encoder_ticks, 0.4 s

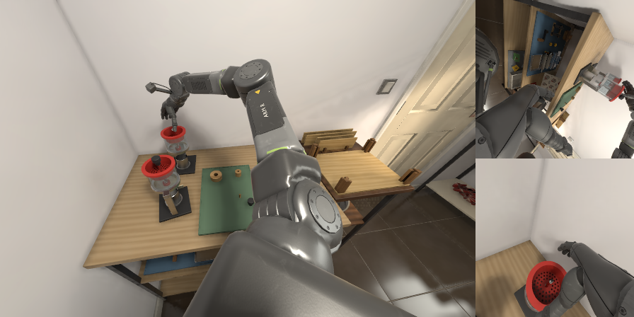R joints -57 125 39 61 115 -41 28, 605 -514 1129, 11 24 -96, 90 -44 0, 96, tips 15 -25 115, 21 118 116, 4 119 118, -12 119 114, -28 115 94. L joints -18 29 -13 115 100 -59 78, 257 47 950, -4 -91 41, -30 41 86, 96, tips 15 12 123, 21 -106 124, 4 -106 125, -13 -107 122, -28 -104 102. Torso joints 380. Base. Head -63 41. Camera 29 -77 1481, 35 -68 -65, -89 -46 0
1399,3472,2496,2740,3358,1583,2363,96,15,-25,115,21,118,116,4,119,118,-12,119,114,-28,115,94,1842,2373,1896,3356,3184,1375,2935,96,15,12,123,21,-106,124,4,-106,125,-13,-107,122,-28,-104,102,380,0,0,2048,1333,2509

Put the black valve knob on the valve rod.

1410,3474,2499,2733,3361,1565,2358,96,15,-25,115,21,118,117,4,119,118,-12,120,114,-28,116,93,1842,2373,1896,3356,3184,1375,2936,96,15,12,123,21,-106,124,4,-106,125,-13,-107,122,-28,-104,102,380,0,0,2048,1333,2509
